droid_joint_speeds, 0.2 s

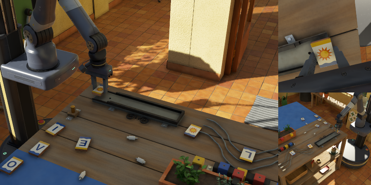R joints 13 33 100 0 47 77, 451 -91 50, 1 0 -100, -100 1 -1, 44. Torso joints 444. Base. Camera 1228 -1261 962, -37 74 -56, 89 45 0

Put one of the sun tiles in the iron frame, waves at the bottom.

[-0.01, 0.08, 0.00, 0.00, -0.07, -0.03, 0.65, 0.000, 0.000, 0.000, 0.00]
